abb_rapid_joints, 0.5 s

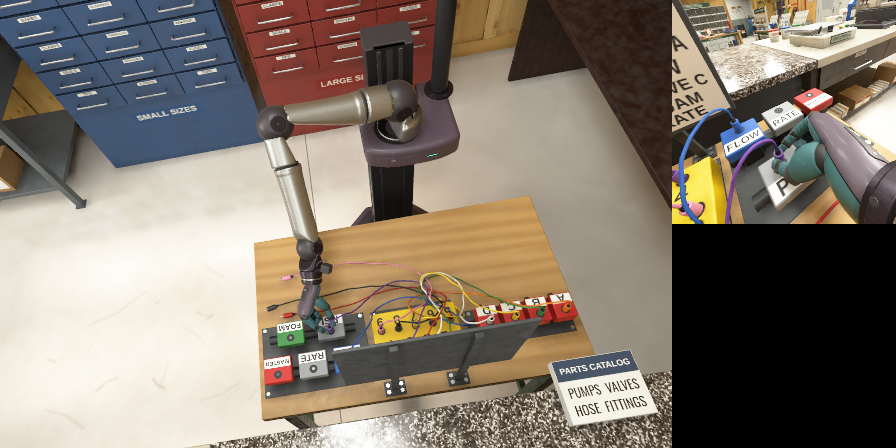R joints 78 79 45 94 -27 -15 14, 569 -298 101, 53 44 -73, 65 -76 1, 5, tips 16 31 124, 16 57 126, 7 44 64, -10 43 57, -22 41 52. Torso joints 855. Base. Camera 1012 -174 1408, -51 -4 -86, 12 99 -12
MoveAbsJ [78.2,79.1,45.1,93.9,-26.5,-14.6,13.8], vmax, fine, tool0;
g_MoveTo 5.0;
Set_thumb [16.3,30.9,124.5];
Set_index [15.9,57.4,125.7];
Set_middle [6.7,44.4,64.4];
Set_ring [-10.1,42.6,57.1];
Set_little [-21.7,41.5,51.7];
Set_torso [855.3];
Set_base [0.0,0.0,0.0];

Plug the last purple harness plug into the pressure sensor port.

MoveAbsJ [78.1,79.6,45.0,93.7,-26.7,-14.8,13.7], vmax, fine, tool0;
g_MoveTo 0.0;
Set_thumb [16.6,41.9,121.5];
Set_index [18.0,47.3,122.6];
Set_middle [6.6,44.9,64.0];
Set_ring [-10.1,42.6,56.1];
Set_little [-21.3,41.5,51.8];
Set_base [-0.1,-0.1,0.0];
